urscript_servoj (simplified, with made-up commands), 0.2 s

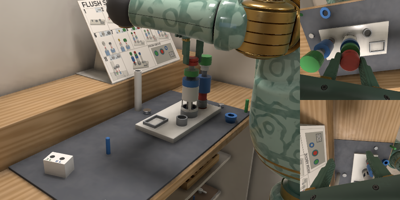R joints 124 20 -115 70 152 -105 138, 560 -148 298, -1 0 -100, -88 -47 1, 68. L joints 100 25 -85 113 135 -117 -63, 391 61 222, 0 0 -100, 18 98 0, 38. Torso joints 352. Base. Camera -264 810 483, 70 -61 -38, -66 -76 1
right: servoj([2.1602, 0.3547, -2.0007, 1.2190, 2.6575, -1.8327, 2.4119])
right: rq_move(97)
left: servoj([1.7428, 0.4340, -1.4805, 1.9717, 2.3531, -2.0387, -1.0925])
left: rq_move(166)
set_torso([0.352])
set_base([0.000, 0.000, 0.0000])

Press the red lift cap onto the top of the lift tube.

left: servoj([1.7435, 0.4342, -1.4803, 1.9741, 2.3533, -2.0378, -1.0906])
left: rq_move(189)
set_base([0.000, 0.000, -0.0001])
